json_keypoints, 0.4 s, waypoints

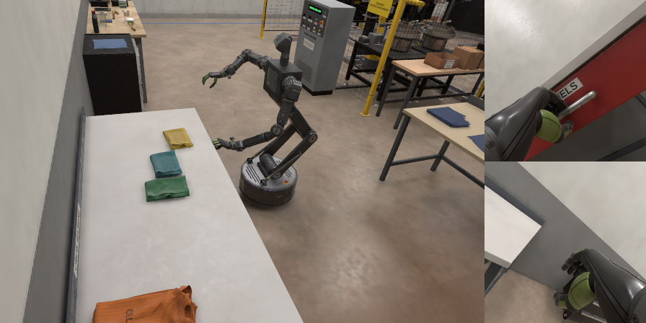R 494 -347 953, 50 -7 -86, 85 -13 50, 47, tips 15 16 124, 21 78 125, 4 78 125, -13 78 122, -27 80 110. L 608 185 704, 88 -1 -47, -47 -1 -88, 15, tips 16 -36 122, 21 -64 124, 4 -68 124, -12 -67 122, -27 -69 109. Base. Camera 1163 2078 2001, -32 -75 -58, -94 34 8
{"right": {"points": [434.4, -338.5, 1057.0, 465.5, -343.0, 936.4, 522.9, -351.4, 970.3], "thumb": [14.9, 15.7, 123.9], "index": [21.4, 77.7, 125.2], "middle": [3.9, 78.0, 125.3], "ring": [-12.8, 78.1, 121.6], "little": [-27.2, 80.0, 109.6]}, "left": {"points": [501.8, 186.1, 759.8, 599.9, 185.2, 688.5, 616.0, 185.3, 719.1], "thumb": [15.8, -36.5, 121.7], "index": [20.5, -63.8, 124.0], "middle": [3.7, -68.1, 124.5], "ring": [-12.2, -66.9, 121.8], "little": [-27.4, -69.3, 109.4]}, "base": [0.0, 0.0, 0.000]}

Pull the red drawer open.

{"right": {"points": [433.6, -338.8, 1057.2, 465.0, -342.8, 936.6, 522.7, -351.1, 970.8], "thumb": [15.0, 15.4, 123.9], "index": [21.4, 77.0, 125.2], "middle": [3.9, 77.2, 125.2], "ring": [-12.7, 77.4, 121.6], "little": [-27.0, 78.4, 109.6]}, "left": {"points": [499.3, 186.2, 761.0, 597.8, 185.5, 690.8, 612.7, 185.6, 718.7], "thumb": [15.0, -35.1, 124.2], "index": [21.0, -61.0, 124.9], "middle": [3.7, -61.1, 124.9], "ring": [-12.2, -58.9, 121.8], "little": [-27.5, -60.9, 109.4]}, "base": [-0.2, 0.0, 0.000]}
